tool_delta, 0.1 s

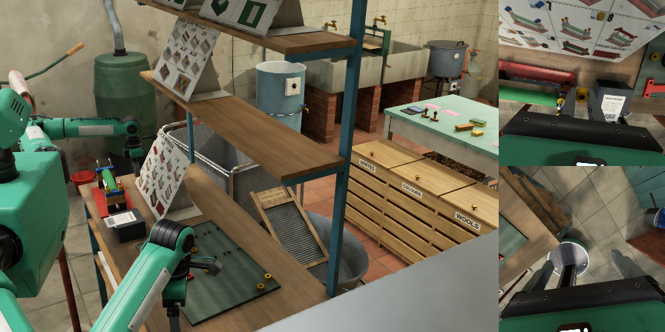R -159 771 811, 0 100 0, 5 0 -100, 110. L -471 895 1770, 0 100 -1, 43 -1 -90, 21. Base. Camera 1957, 0 44 90, 100 0 0

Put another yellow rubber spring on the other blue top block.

R500500500500500500500 L481450500501500500480
